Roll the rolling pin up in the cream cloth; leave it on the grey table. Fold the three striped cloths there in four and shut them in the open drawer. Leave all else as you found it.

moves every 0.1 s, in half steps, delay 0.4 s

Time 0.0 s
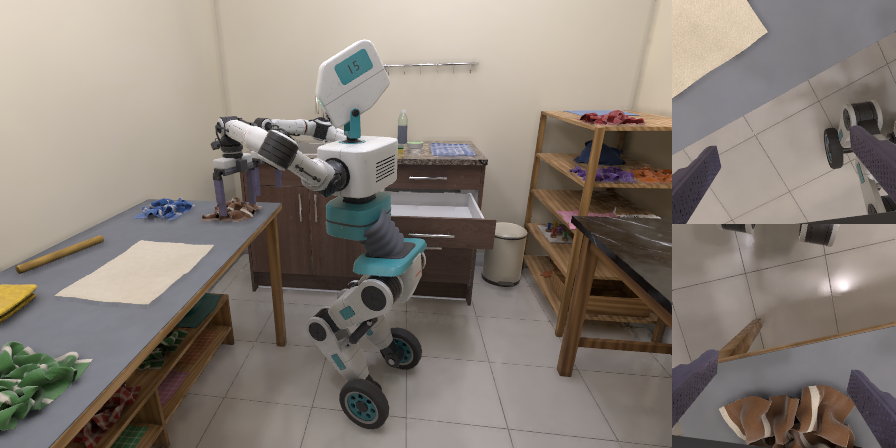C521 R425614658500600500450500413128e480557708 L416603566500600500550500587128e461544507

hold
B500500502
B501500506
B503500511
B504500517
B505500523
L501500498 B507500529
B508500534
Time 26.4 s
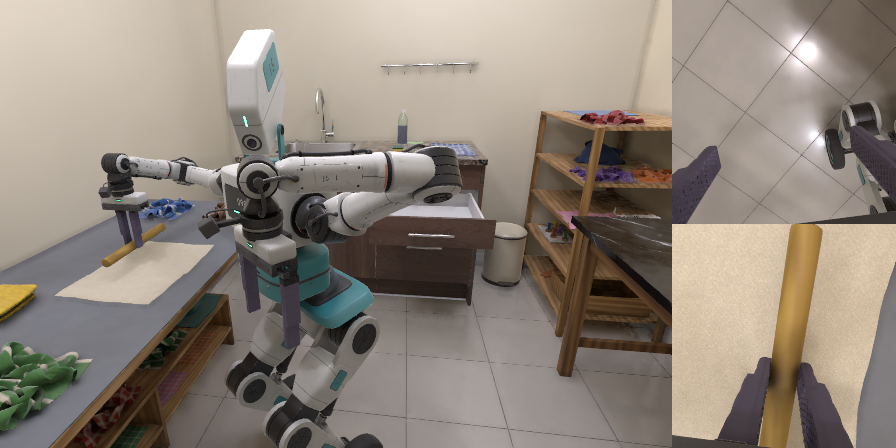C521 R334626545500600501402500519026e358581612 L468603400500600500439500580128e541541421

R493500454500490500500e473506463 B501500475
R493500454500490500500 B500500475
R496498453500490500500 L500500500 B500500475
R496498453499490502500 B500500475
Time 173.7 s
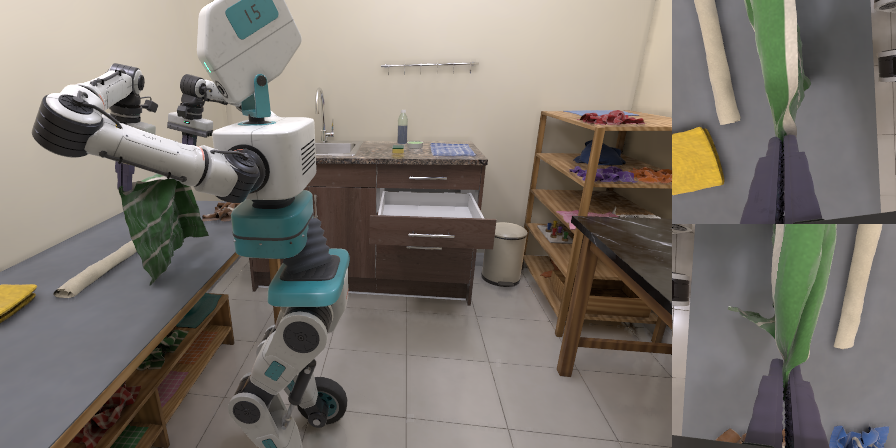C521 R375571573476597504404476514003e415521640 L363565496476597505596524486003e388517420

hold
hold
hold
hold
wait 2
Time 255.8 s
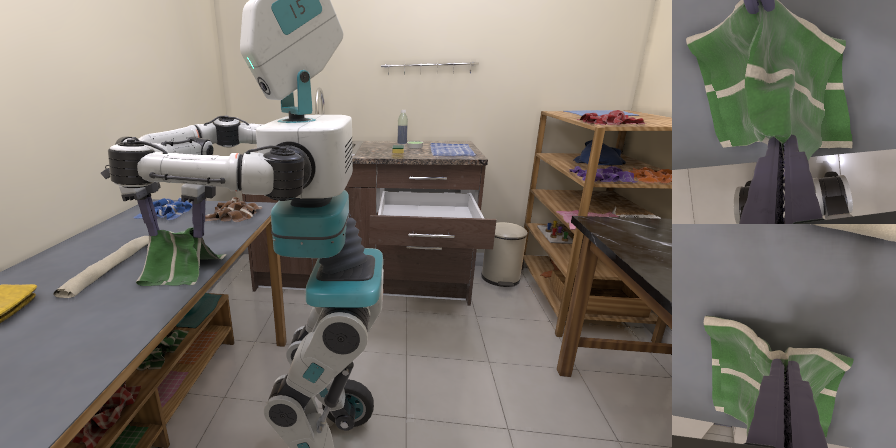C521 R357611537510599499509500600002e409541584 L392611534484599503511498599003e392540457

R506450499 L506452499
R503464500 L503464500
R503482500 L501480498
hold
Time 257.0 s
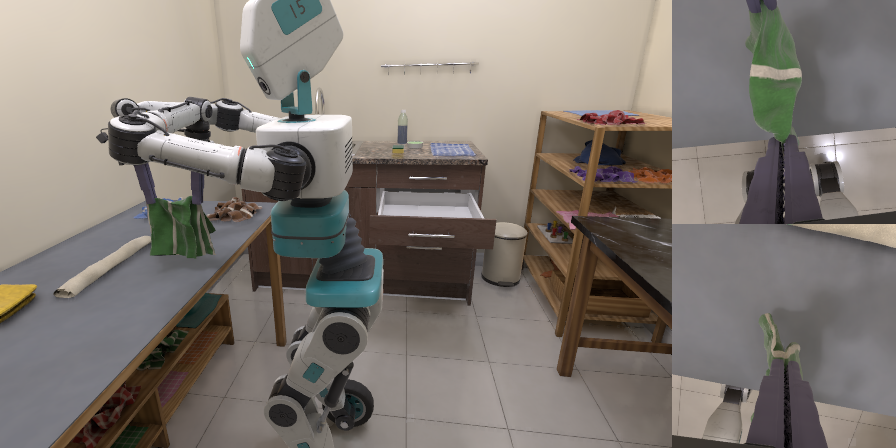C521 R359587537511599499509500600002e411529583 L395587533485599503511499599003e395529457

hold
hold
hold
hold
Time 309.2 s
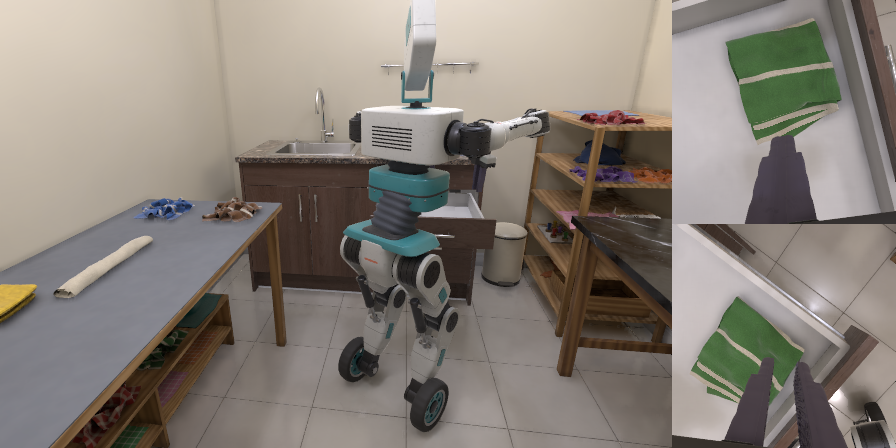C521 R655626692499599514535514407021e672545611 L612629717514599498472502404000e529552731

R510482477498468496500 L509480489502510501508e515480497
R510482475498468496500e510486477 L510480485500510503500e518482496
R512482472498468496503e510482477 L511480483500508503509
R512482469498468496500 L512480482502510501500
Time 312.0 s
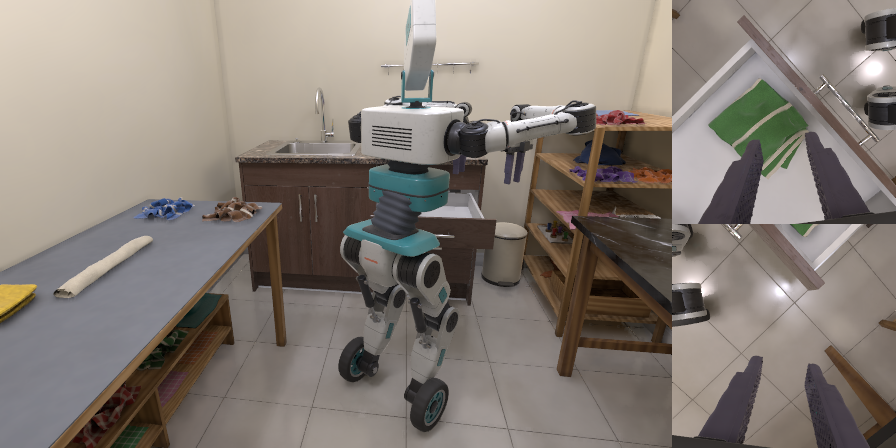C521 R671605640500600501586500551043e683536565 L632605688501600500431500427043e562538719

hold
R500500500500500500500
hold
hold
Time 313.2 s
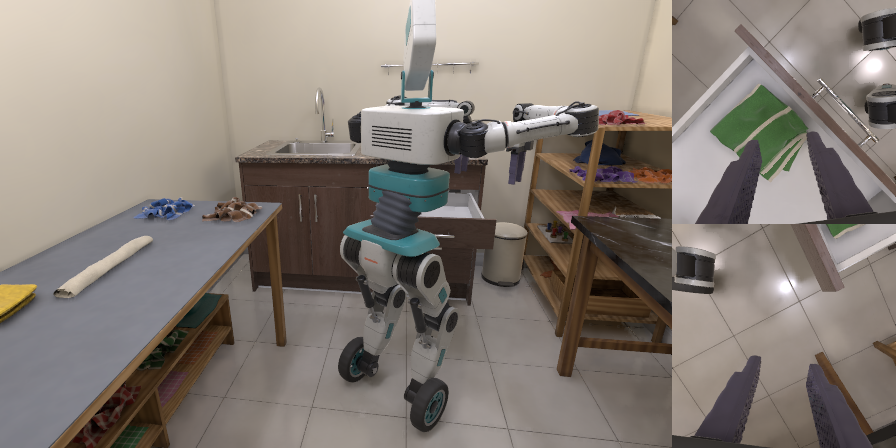C521 R672604636500600500571500571046e683537562 L633604686500600500429500429046e564537717

B500500534
B500500539
B500500543
B500500547
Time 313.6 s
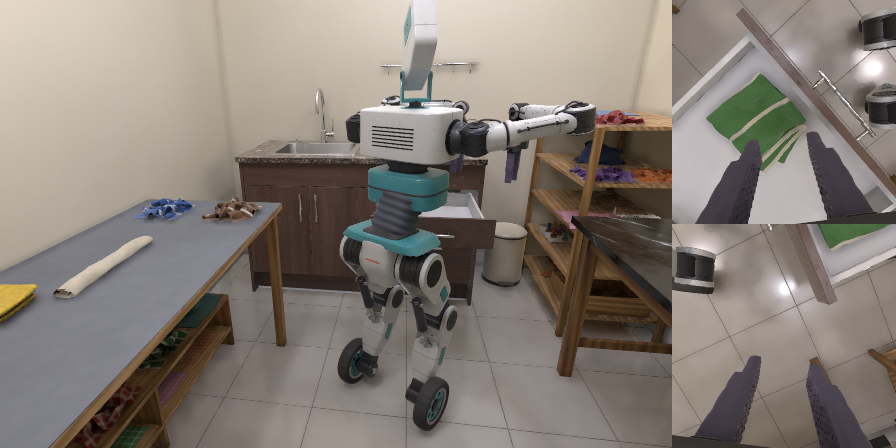C521 R670604642500600500567500574046e685537570 L629604690500600500433500426046e557537717

B500500551
R499500502 B500500555
B500500559
L497500500 B500500563
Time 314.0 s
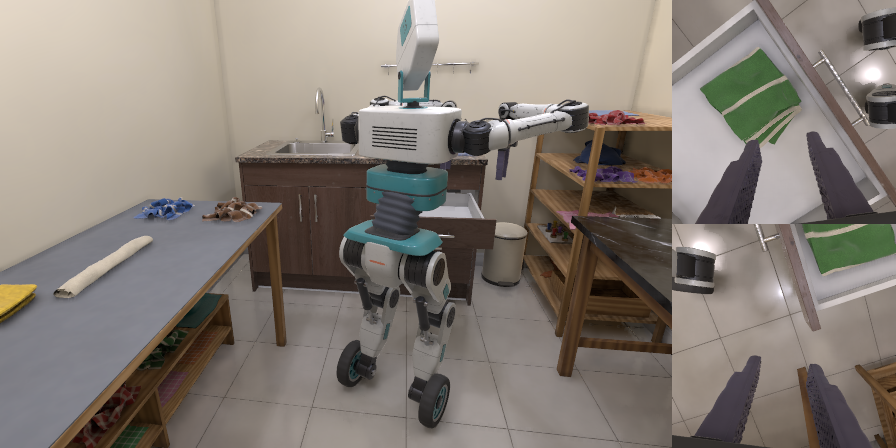C521 R664604656500600500557500582046e688537585 L617604698500600500443500418046e544537717

B500500566
B500500569
B500500572
L500500500499498502500 B500500575
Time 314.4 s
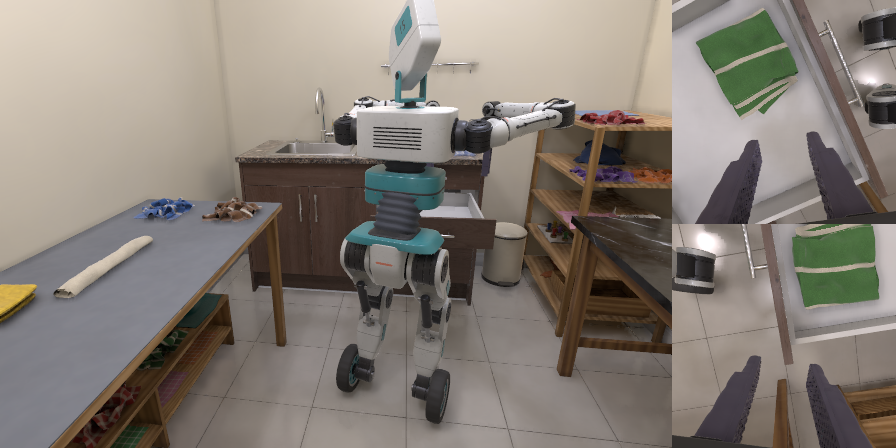C521 R655604671500600500545500589046e689537608 L603604706501600500455500411046e525537714

B500500577
B500500579
B500500581
R499498502 B500500582
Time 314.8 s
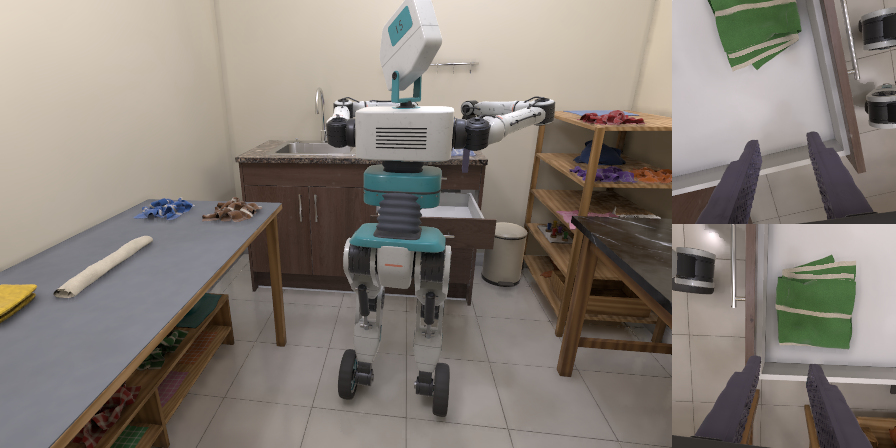C521 R636604693500600500523500597046e685537636 L577604715501600500477500403046e502537705

B500500583
R500500500 B500500585
B500500586
B500500586
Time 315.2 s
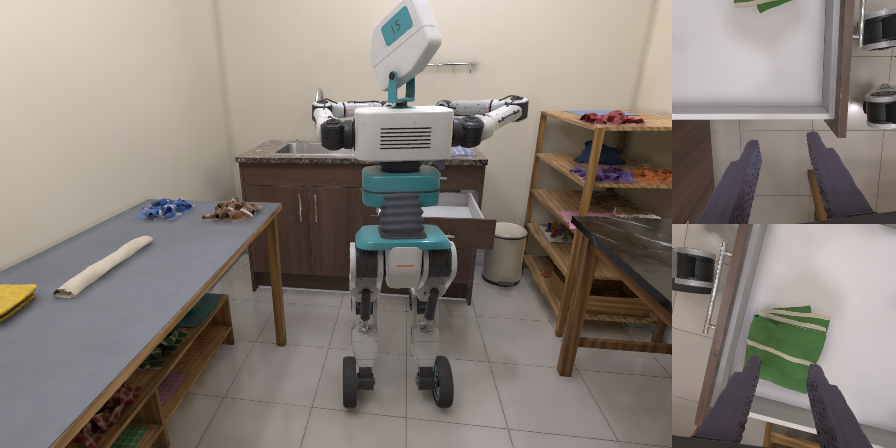C521 R612604710500600500499500600046e673537666 L550604717500600500502500400046e480537689

B500500585
B500500585
B500500585
B500500584
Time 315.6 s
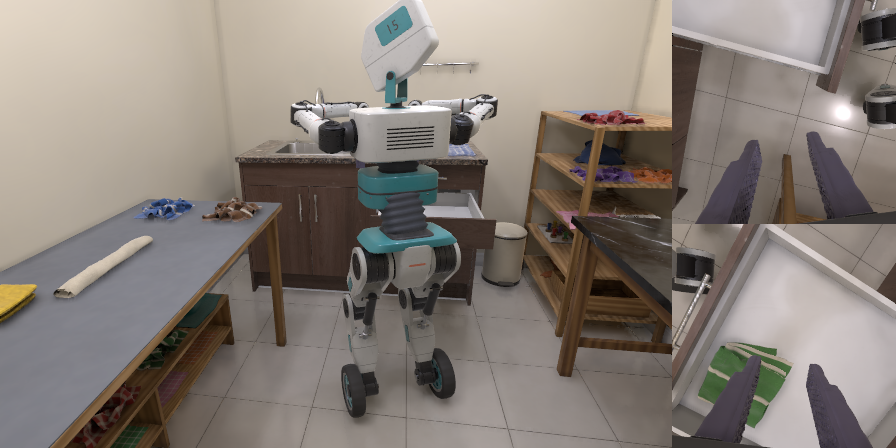C521 R583604721500600500473500596046e653537694 L520604711500600500528500404046e460537667

B500500583
B500500582
B500500580
B500500578
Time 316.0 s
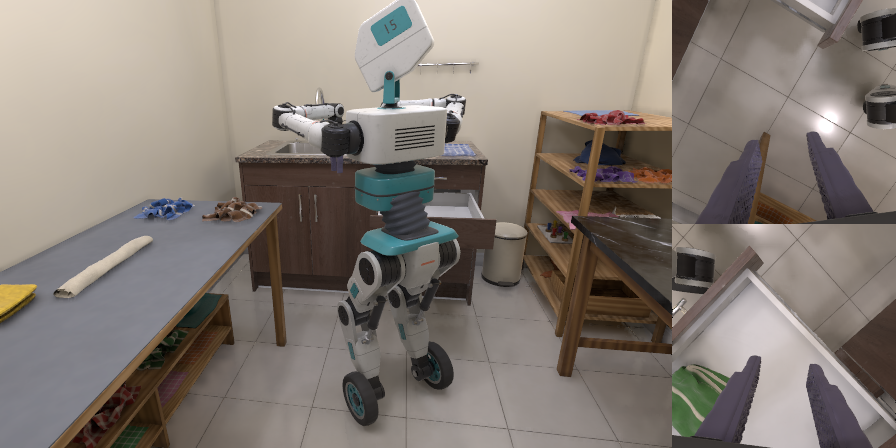C521 R551604724500600500449500586046e626537717 L494604699500600500552500414046e446537640

B500500576
B500500574
B500500571
B500500568
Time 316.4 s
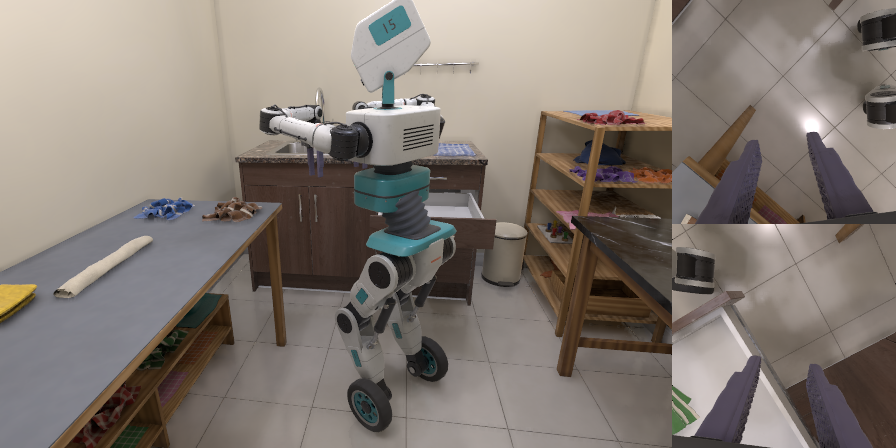C521 R521604719500600500429500571046e595537730 L472604680500600500571500430046e441537611

B500500564
B500500561
B500500557
B500500554
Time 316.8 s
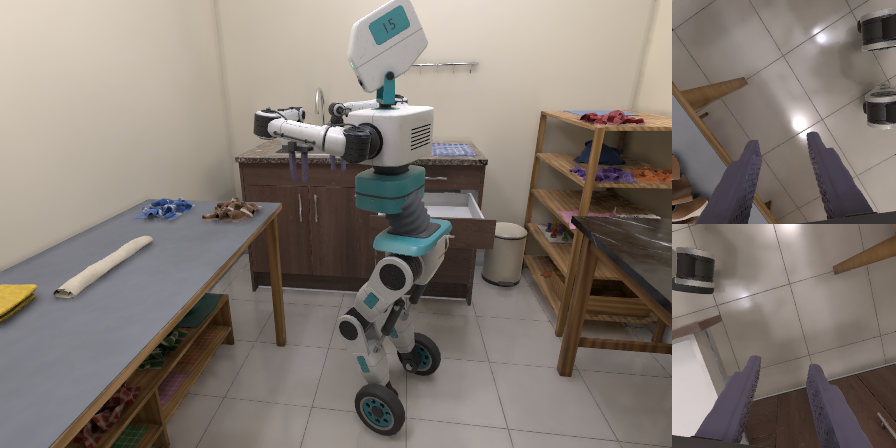C521 R496604708500600500415500553046e565537736 L456604659500600500585500448046e442537585

R502500501 L502500501 B500500550
B500500545
B500500541
B500500537
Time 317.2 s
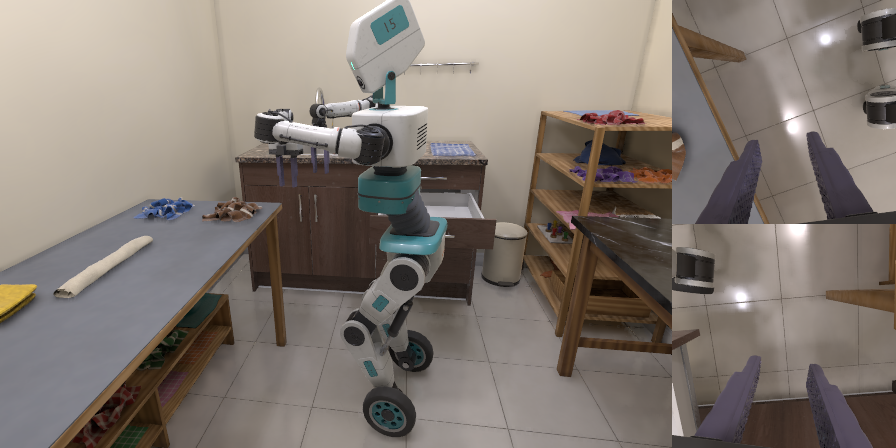C521 R477604695500600500407500536046e540537736 L447604639500600500594500465046e447537564

B500500532
L499500502 B500500527
B500500522
B500500517
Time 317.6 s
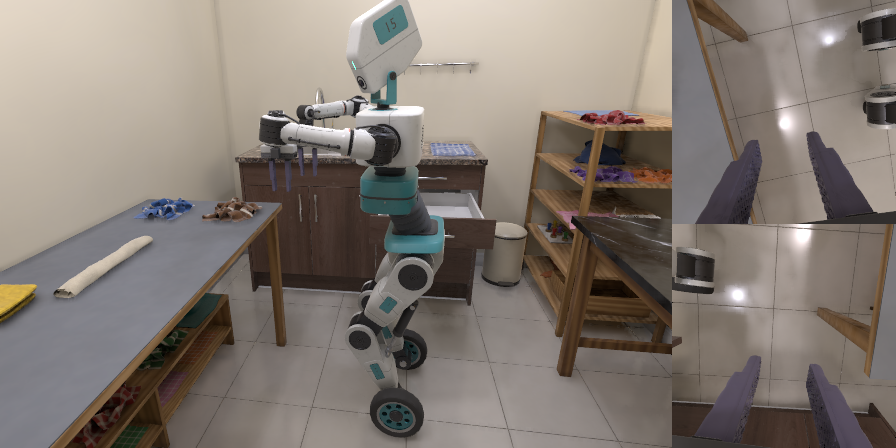C521 R466604685500600500403500524046e521537732 L444604626500600500597500477046e454537549

R502500501 L502500501500502500500 B500500512
B500500508
B501500503
B509500500
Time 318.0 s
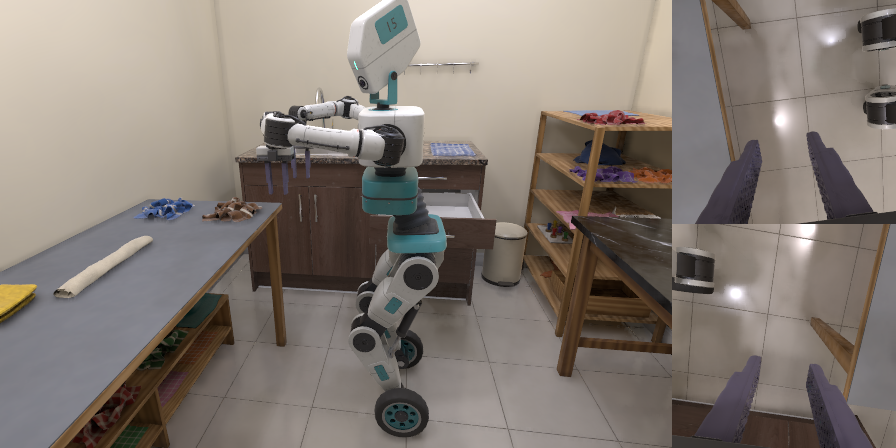C521 R458604676500600500401500515046e510537729 L442604615500600500599500486046e458537541

B522500500
B536500500
B548500500
B556500500
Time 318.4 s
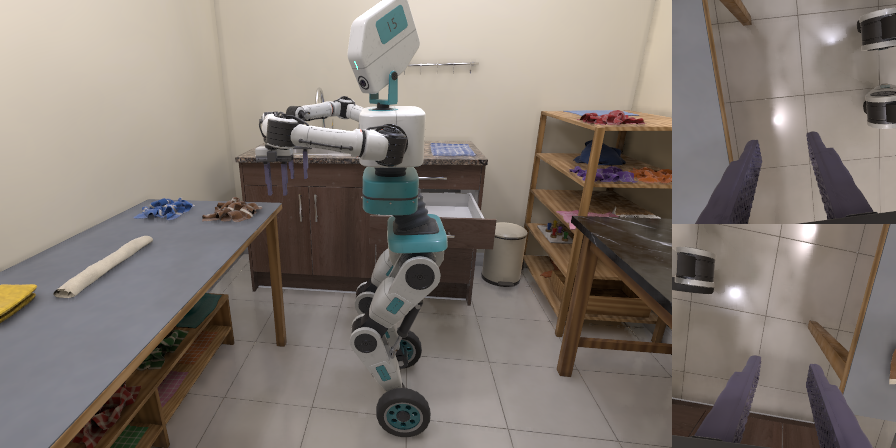C521 R456604673500600500401500511046e507537728 L442604612500600500599500489046e460537539

B559500501
B558500501
B553500500
B545500500
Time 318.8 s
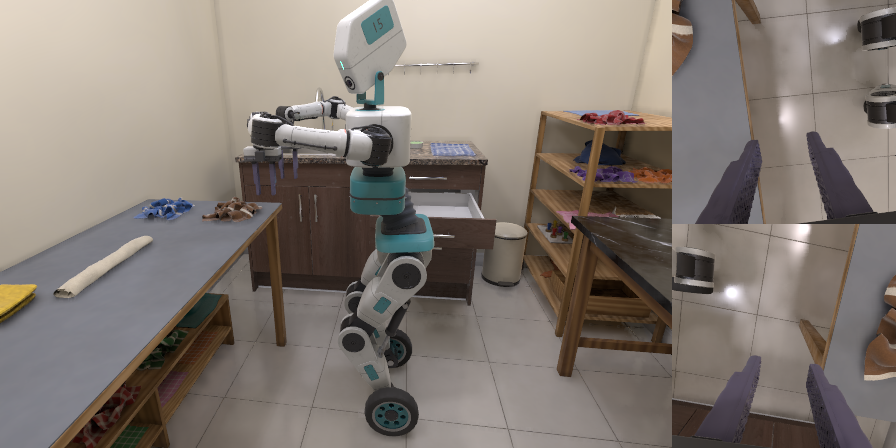C521 R442604674500600500401500511046e493537729 L428604613500600500599500489046e446537540

B534500500
B521500500
hold
hold
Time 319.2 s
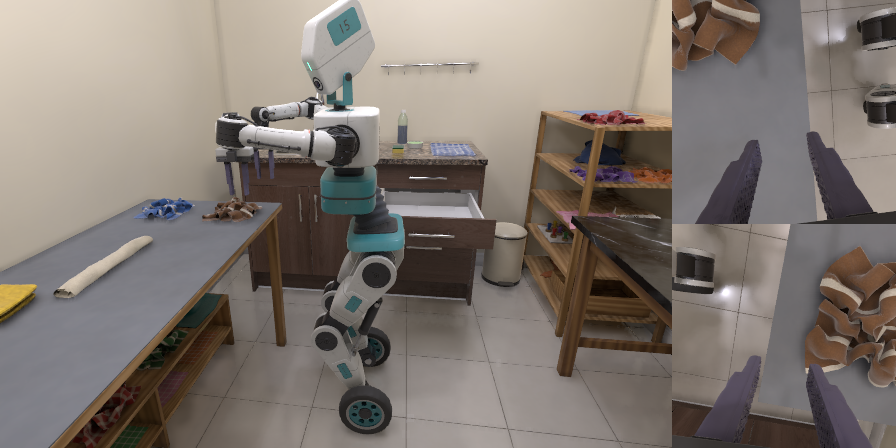C521 R417604677500600500401500511046e468537732 L402604616501600500599499489046e421537543

R503512505500496500495 L503512512500508500495 B500500500
R501528511500492500485 L502528527500516500486
R500542516500490500500 L499542540500522500500
R504546518500488500475 L501546547500528500478
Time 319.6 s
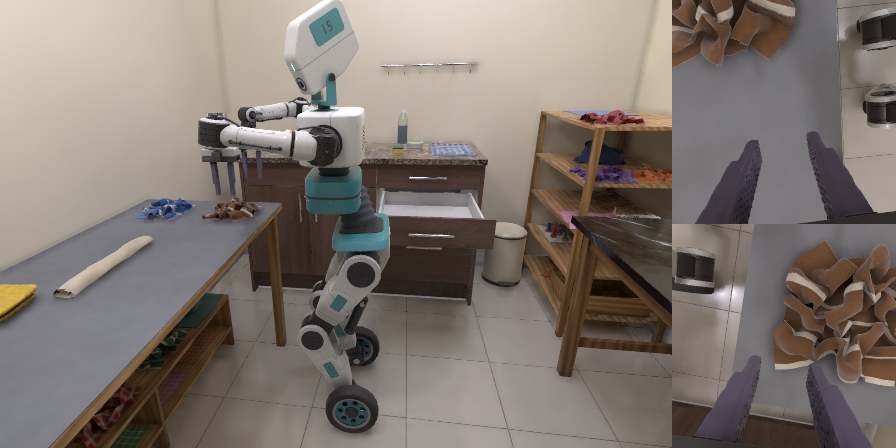C521 R406604678501600500401501511046e457537733 L392605617501600500599499489046e410537544

R505552519499486502500 L503552551502532501500
R503558522499484502490 L502558555502534501490
R503560522500484500500 L501560557500534503500
R504560521500484500496 L502558555500532503496
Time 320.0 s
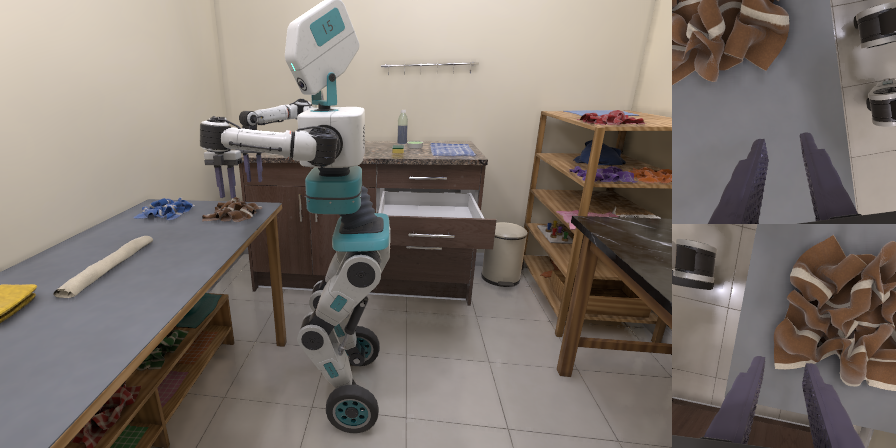C521 R407610680501600500400501506031e459539734 L392610622501600500598499478032e410541549

R504558518502486501500 L503556548502528501500e510528551
R502554517502488501495 L501554541502524501495e511524544
R501546511500492500500 L499548530502518501500
R502540507499496502500 L499540520502512501500
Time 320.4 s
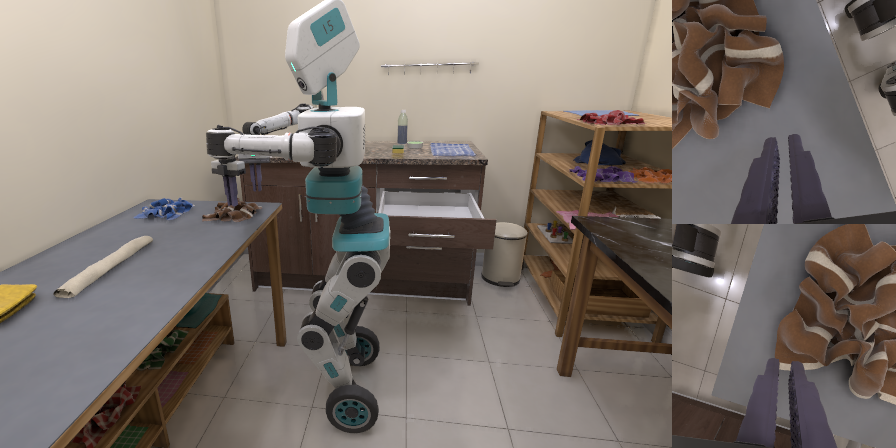C521 R408622685500600500400500495011e461545736 L393622634500600500589500455011e410548561

R502536504 L500536510
R499530502 L500530503500502500500
R500522500500500500500 L500522500
R500516500 L501516498
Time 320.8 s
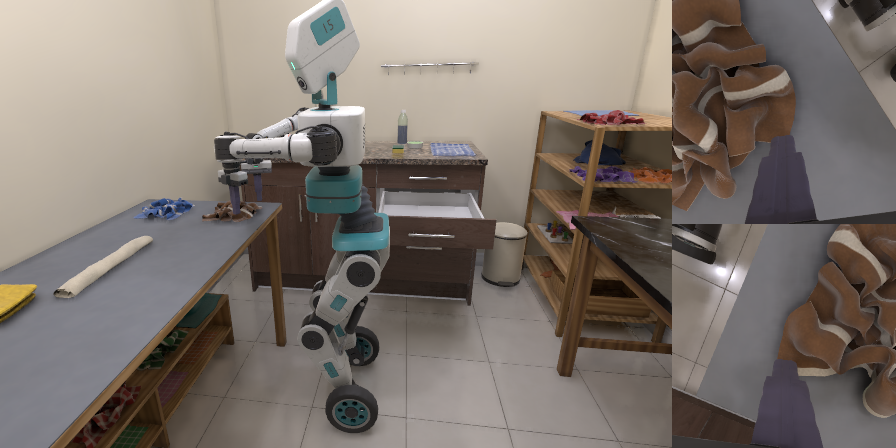C521 R408634688500600500401500486000e462548737 L393634643500600500579500439000e412554571

R503508502 L502508494500496500500
R508502503500502500500 L506502487500494500500
R514500508500504500500 L511500476500490500500
R518500512500506500500 L515500468500484500500
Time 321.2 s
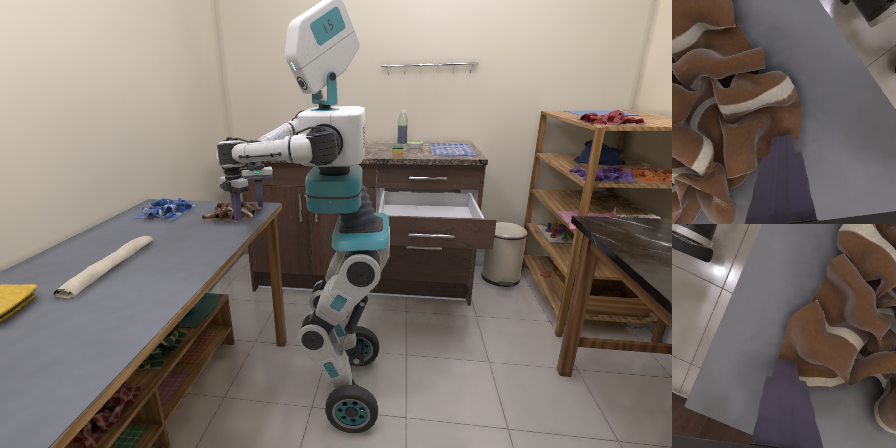C521 R408640689500600500401500485000e462551737 L393640644500600500577500437000e413558573

R523500513500508500500 L518500461500480500500
R524502514500510500500 L522500456500478500500e489490453
R526502515501508498500 L522500453500478500500e490488451
R526500515501508498500e524494511 L522500456498480499500
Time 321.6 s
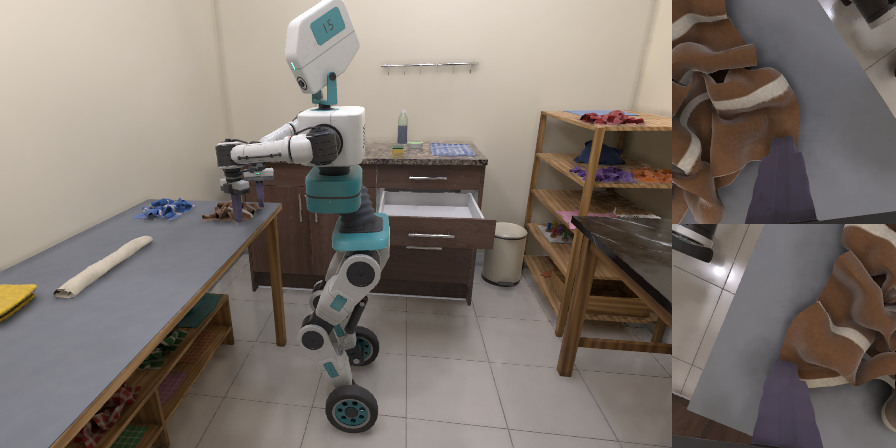C521 R409641689499600500401499486000e463552738 L394641642500600500579500439000e412559570

R523500516500508500500 L519500459498480499500
R520500513500508500500 L517500465498482499500
R515502510 L513502474498488499500
R509500505 L508500483500492500500
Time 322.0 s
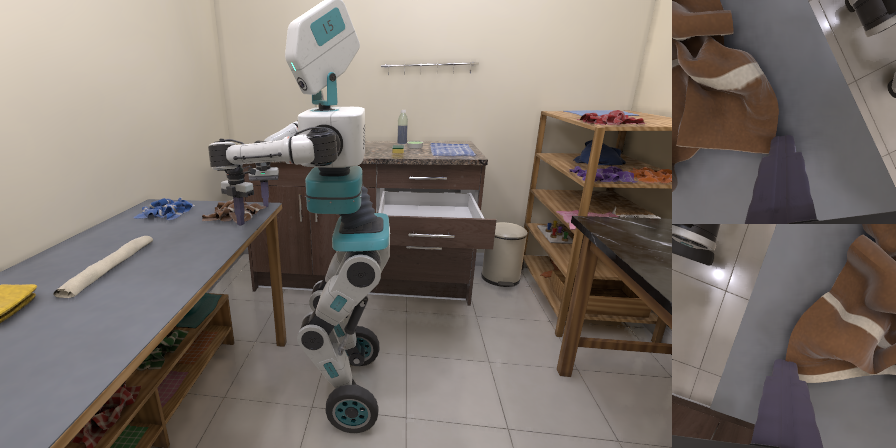C521 R415641693499600500400499493000e469552741 L399641632499600501589501454000e410557559

R503492502500502500500 L503492492
R499484502500502500510 L500484497500500500510
R494480501 L496480502
R490478500500500500531 L492478504498500499531
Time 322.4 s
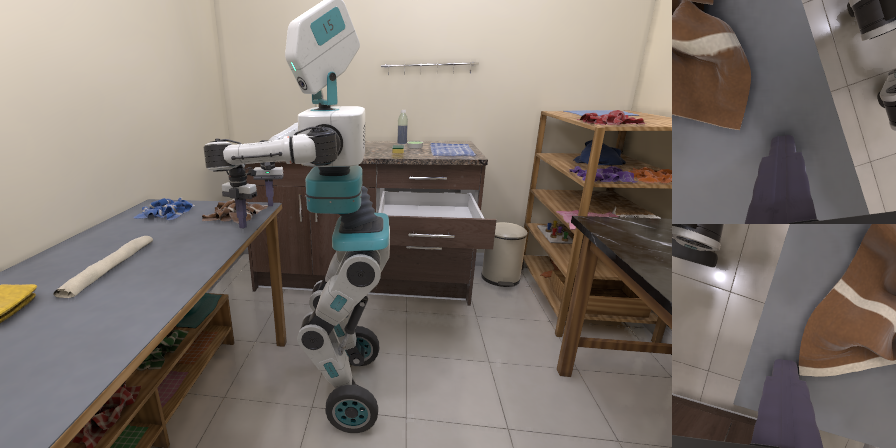C521 R419641696499600500400499498000e474551743 L402641625499600500594501465000e409556552

R483476499 L485476506
R480476499500500500540 L481476508500500500540
R483480499501500498530 L482480506
R486486499 L485486506
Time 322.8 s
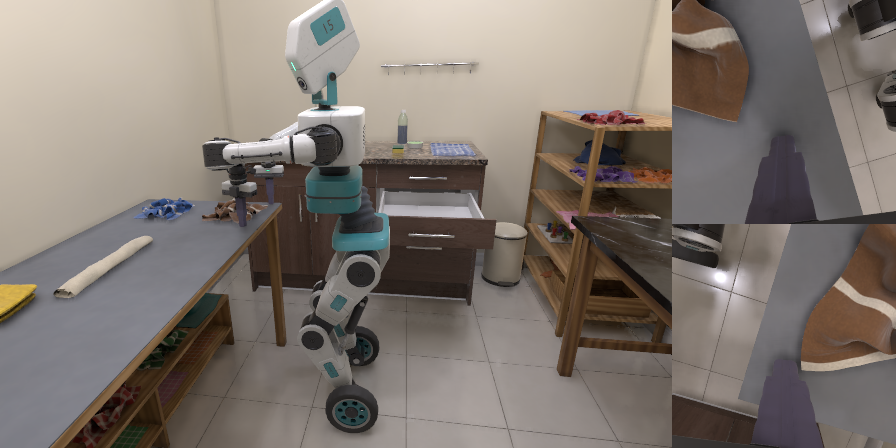C521 R419639696499600500400499499000e475551743 L403639624499600500594501467000e409554550

R490492500500500500500 L492492504
hold
hold
hold
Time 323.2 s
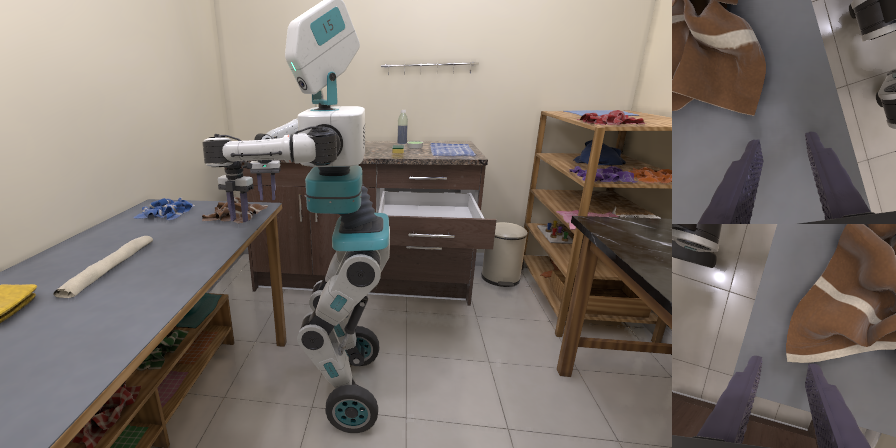C521 R416634696500600500400500499044e472549742 L399634625500600500594500467043e409552552

R498502496500496500495 L496502512500510500496
R493502492500492500492 L493502525500522500493
R489504491500488500500 L494504533500530500500
R490504490500486500500 L493504535500532500500
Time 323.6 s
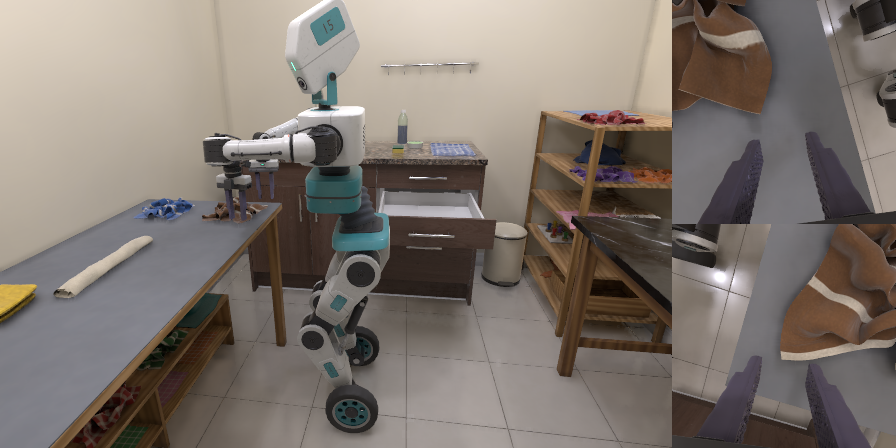C521 R414633696500600500400500499044e472549742 L398633626500600500594500467043e409552552

R490506490500486500500 L491506534500534500500
R489506491500486500500 L491508534500536500500
R491508493500486500500 L490508535502538501500
R491510493500486500500 L491508534502536501500
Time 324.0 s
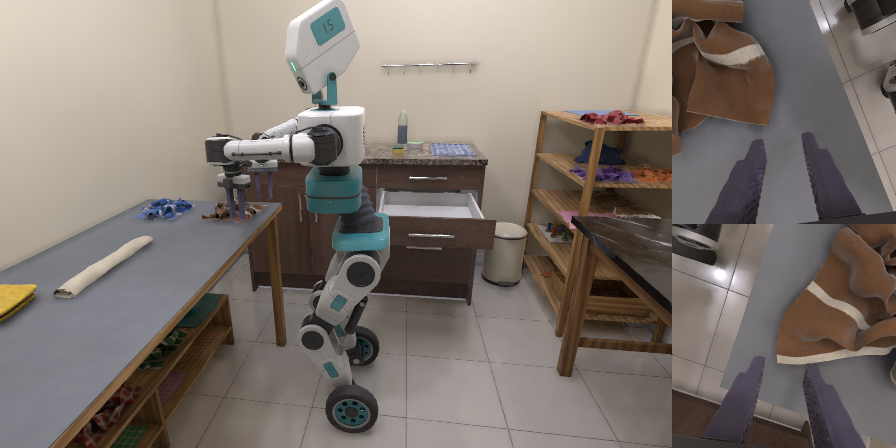C521 R413633694500600500400500493036e470549741 L397633630500600500589500454036e409553557

R492510494500488500500 L493510525500528500500
R494510495500492500500 L495512516500520500500
R497514498 L495514509502510501500
R500516500 L498516503e500500503
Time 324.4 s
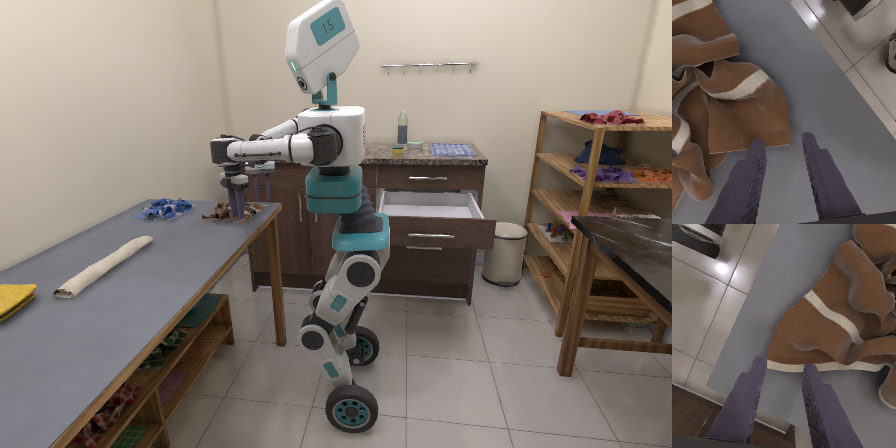C521 R411634693500600500401500484036e467549740 L395634637500600500575500434036e411555565

R502518501e497500500 L500518500
R500518500e496498499 L500518500
R498516499 L500516500
R500514500 L500512500
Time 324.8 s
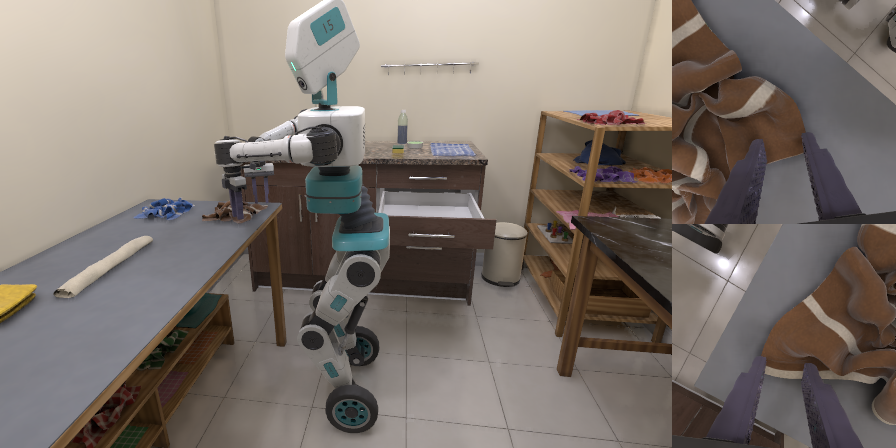C521 R410637691500600500403500476036e465550739 L394637642500600500561500421036e412557570

L500506500
hold
hold
R500504500500500500492 L501504498500500500492
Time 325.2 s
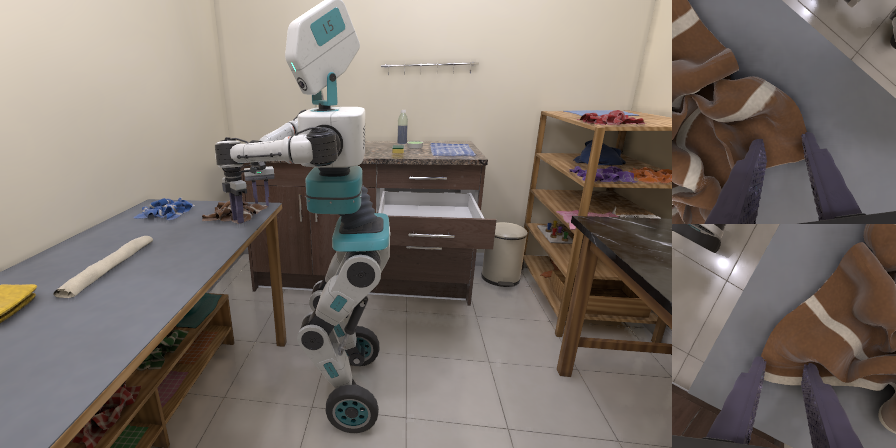C521 R410641691500600500403500476036e464551738 L394641642500600500561500421036e412558570

hold
R502504501
R502504501500500500504
hold
hold
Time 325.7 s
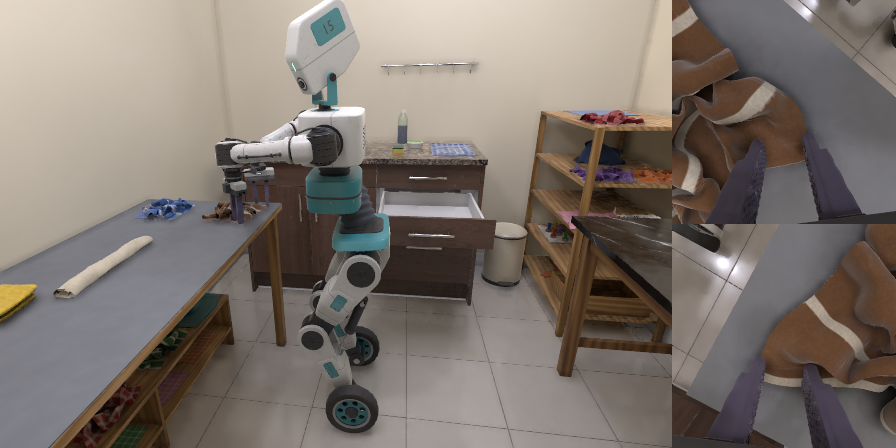C521 R410641691500600500403500476036e464551738 L394641642499600501561501421036e412558570

R502504501500500500496 L500504500500500500495
R504504501 L502504497
R506504502498500499490 L504504495500500500494
R509504502 L504504495
R506504502500500500494 L502504497500500500495
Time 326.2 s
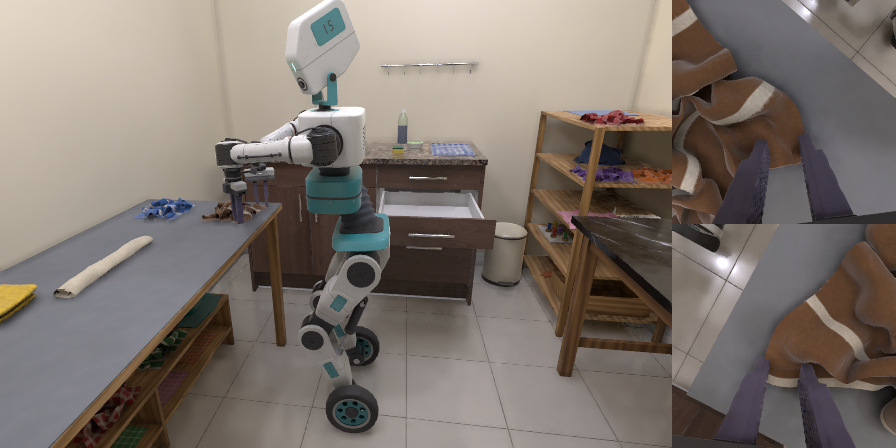C521 R410641691500600500403500476029e464551738 L394641642500600500561500421029e412558570

R508504503 L504504495
R508504503500500500495 L504504495500500500495
R509504502 L505504494
R508504503501500498497 L504504495498500499497
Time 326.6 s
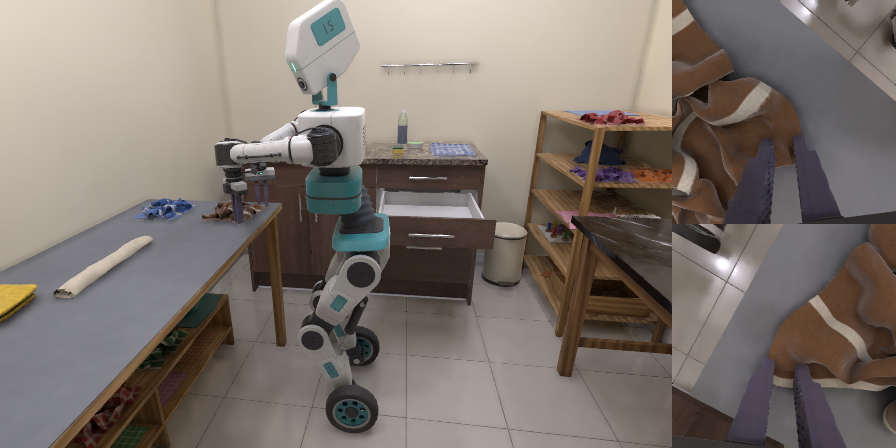C521 R410641692500600500403499476019e465551739 L394641641499600500561501421019e412558569

R510504503 L505504494
L504504495501500498495
R509504502 L505504494
R510504503 L505504494
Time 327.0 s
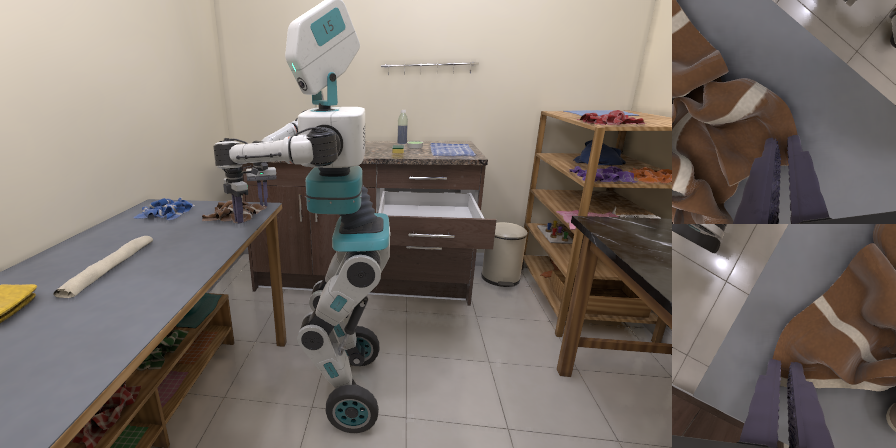C521 R411641692499600500403499476008e466551739 L395641640499600501561501421009e412558568

R510504503 L505504494
hold
hold
hold
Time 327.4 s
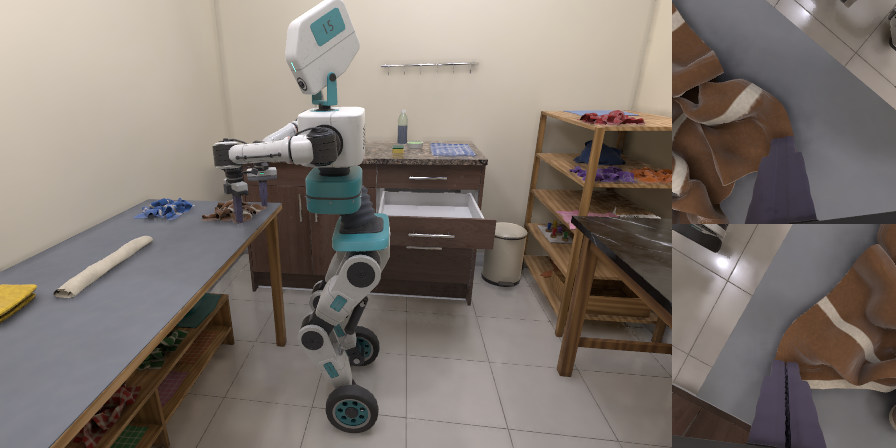C521 R412641692499600500403499476001e466551740 L396641639500600501561501421000e411558567

hold
R504506501 L504506495
R506506502 L503506492498496499500
R506506502500504497500 L504506488498492499500
R508506503500506497500 L505506481498488499500
R509506505501508498500 L504506472497484500500
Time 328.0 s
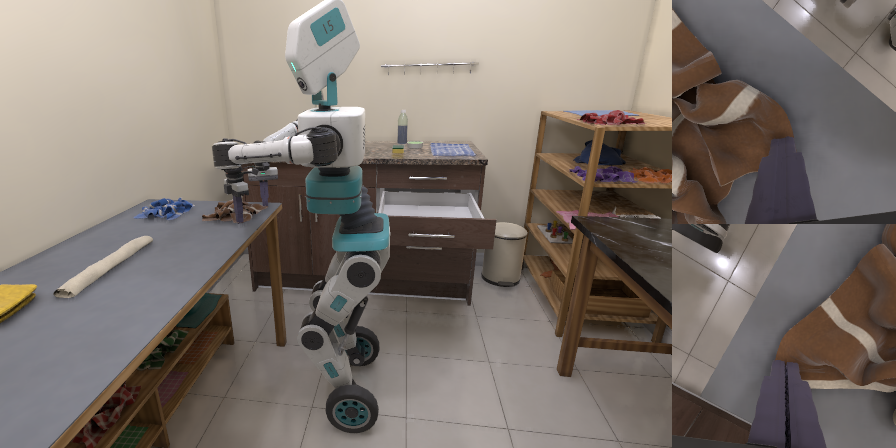C521 R413641692499600500403499476001e467551740 L396641639500600501561501421000e411558566

R509506505501510498500 L504506465497478500500
R509506505501512498500 L507506459498474499500
R511506506501514498500 L508506458497470498500
R511506506500514497500 L508506455497470498500
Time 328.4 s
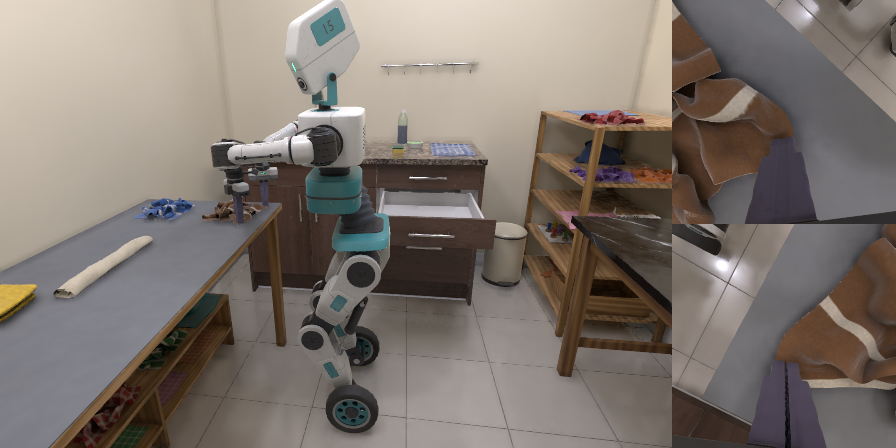C521 R413641692499600499402499478001e467551740 L397641637500600501565501424000e411558564

R511506506500514497500 L508506455498470499500
R511506506501516498500 L508506455498468499500e497492465
R511506506501514498500 L508506455496470499500
R511506506500514497500 L508506458496472499500
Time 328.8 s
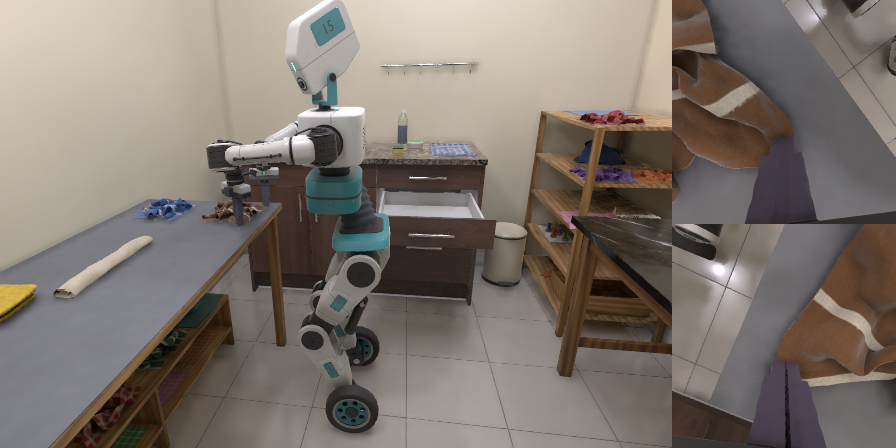C521 R414641693499600500401499488001e469551741 L398641629499600501580501439000e410557557

R511506506500512497500 L506506464498476499500
R509506505502510497500 L505506468498480499500
R508506503502506497500 L504506475497484498500
R508504503501504498500 L504504482497490498500
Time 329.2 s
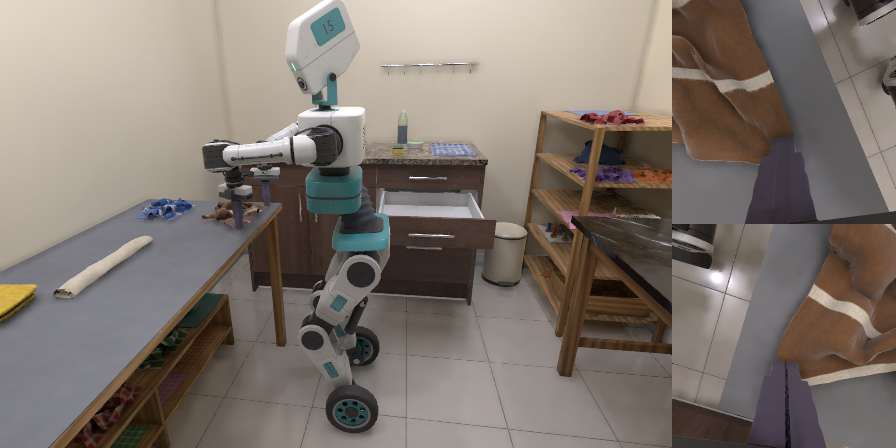C521 R415641694498600499400498499001e470552741 L400641621499600501591501458000e409556549

R508496503 L503496490
R505486504501502498511 L499484494497498500512
R494476501 L494476501
R488474499500500500534 L490474503500500500535
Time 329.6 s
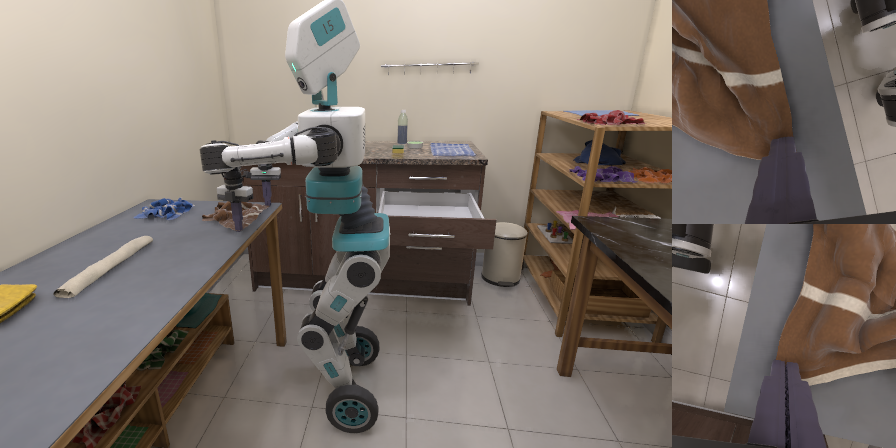C521 R416641694499600500400499505001e471552741 L400641616500600501596501471000e409556543

R481476498 L485476506
R477478500500500500535 L479478507500500500527
R477480500 L481482508
R482486501 L485486506
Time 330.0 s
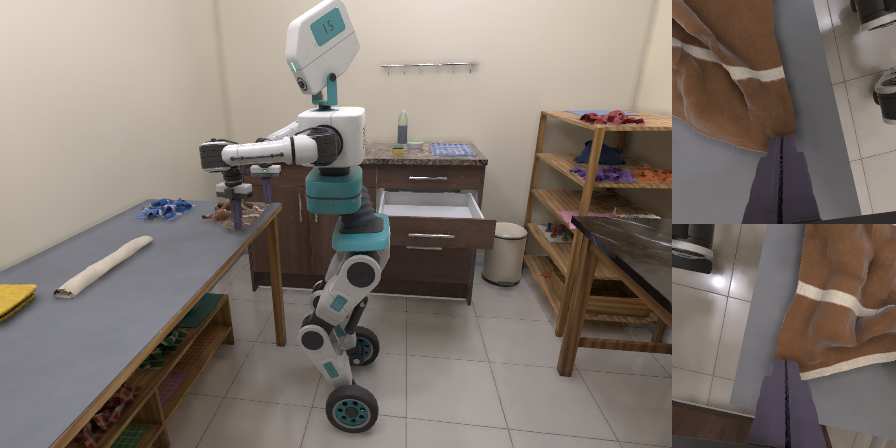C521 R416638694499600500400499506004e472551742 L400638615500600500596500472012e409554542

R492492501 L492492504
R497498500
hold
hold
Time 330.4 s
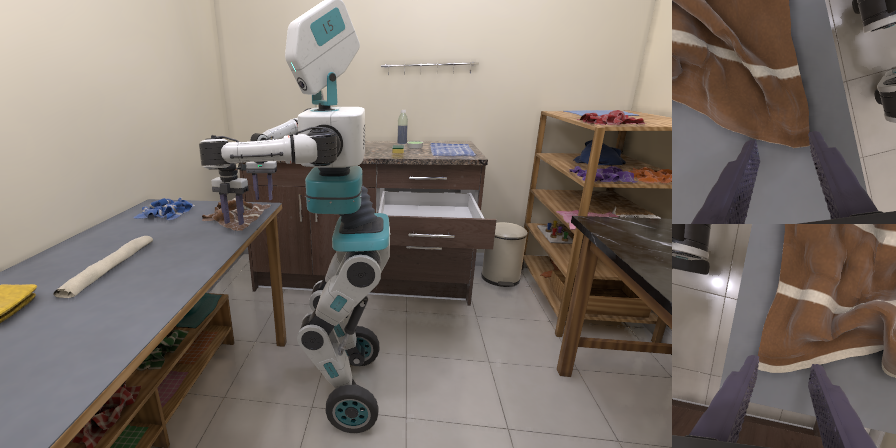C521 R412634694499600500400499506050e469550741 L396634616500600500596500472050e409552544

hold
hold
hold
R500502500
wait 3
R500508500500490500500 L499508504500512500500
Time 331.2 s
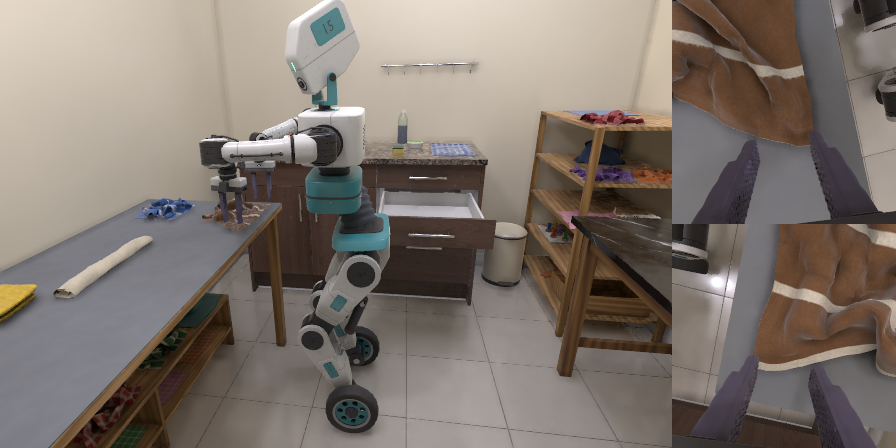C521 R411633694499600500400499506050e468549740 L395633617500600500596500472050e409552544

R498518499500482500500e492500497 L500518510500526500500
R497524500500482500500e491502495 L500524513500528500500
R497524500500484500500e492506497 L501524511500524500500
R498522499e494508498 L501522506500514500500
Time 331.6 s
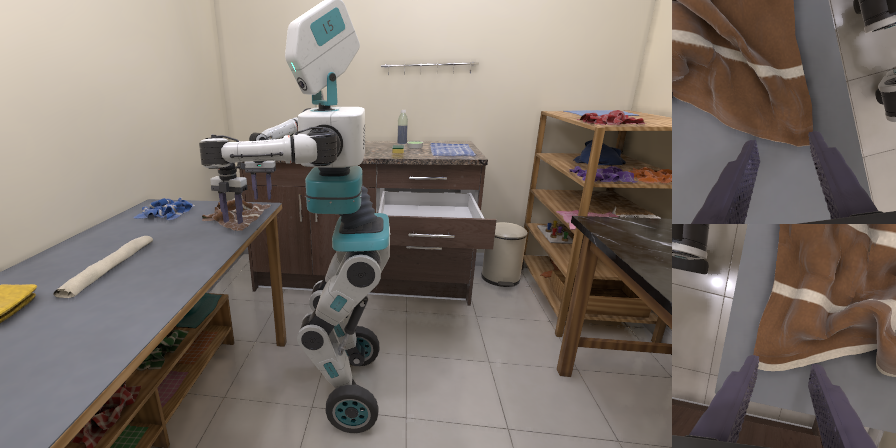C521 R411633694499600500400499505050e468549740 L395633617500600500596500471050e409552544

R500518500e494504498 L499518502
R500516500500500500500 L500516500
R500514500 L500514500
R500512500 L500512500
